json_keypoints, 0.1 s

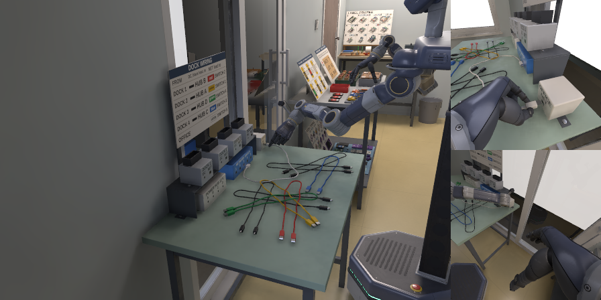R 362 -302 271, -16 34 -93, 90 43 1, 96, tips 15 -12 123, 21 106 124, 4 106 125, -13 107 122, -28 104 102. L 654 178 32, 54 16 -82, 21 -98 -6, 3, tips 16 -34 124, 16 -59 126, 6 -45 63, -10 -43 55, -22 -41 51. Base. Camera -177 1683 714, 55 -74 -38, -81 -58 -6
{"right": {"points": [381.0, -343.2, 382.6, 309.9, -326.7, 271.1, 414.8, -277.2, 271.9], "thumb": [15.0, -12.0, 123.1], "index": [21.1, 105.7, 124.2], "middle": [4.0, 106.3, 125.3], "ring": [-12.5, 106.7, 121.6], "little": [-28.1, 104.4, 102.2]}, "left": {"points": [588.9, 158.1, 130.8, 656.4, 166.5, 31.3, 651.6, 189.0, 32.6], "thumb": [16.0, -33.8, 124.0], "index": [15.6, -58.5, 125.8], "middle": [6.5, -45.0, 62.7], "ring": [-10.0, -43.1, 55.5], "little": [-21.8, -41.4, 51.0]}, "base": [0.0, 0.0, 0.000]}

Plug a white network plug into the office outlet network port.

{"right": {"points": [381.3, -343.4, 382.9, 310.2, -327.0, 271.4, 415.1, -277.5, 272.1]}, "left": {"points": [594.5, 157.4, 131.3, 661.6, 168.0, 31.8, 657.5, 187.6, 33.1], "thumb": [17.9, -46.8, 120.0], "index": [17.4, -45.4, 121.4], "middle": [6.5, -45.1, 62.7], "ring": [-10.1, -43.7, 55.5], "little": [-21.2, -40.8, 51.2]}, "base": [0.0, -0.1, 0.000]}
